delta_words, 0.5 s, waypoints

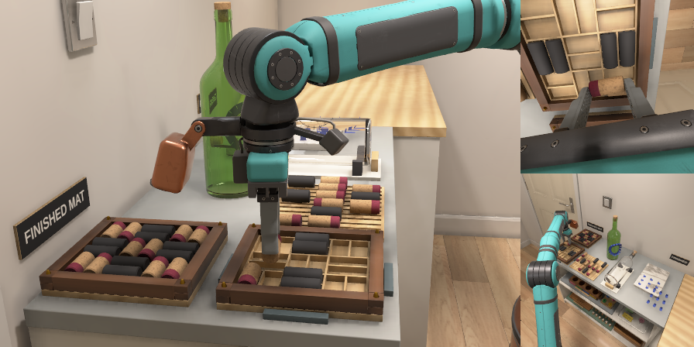R 4 329 729, 0 100 0, -6 0 -100, 49. Camera 405, -1 32 95, 100 3 0

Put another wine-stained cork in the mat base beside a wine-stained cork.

R left 3 down 1 near 21 cw 8 close 9
